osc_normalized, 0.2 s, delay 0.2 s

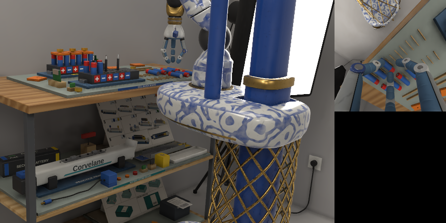R 384 -153 954, -1 -2 -100, 96 26 -1, 30, tips 0 -23 147, 20 11 147, -20 12 147. Base. Camera -839 1209 1186, 65 -72 -24, -73 -68 5

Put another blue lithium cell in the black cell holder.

[-0.028, -0.113, -0.036, 0.007, 0.003, -0.115, 0.57, 0.000, 0.000, 0.000, 0.000, 0.000, 0.000, 0.000, 0.000, 0.000, 0.000, 0.000, 0.000]
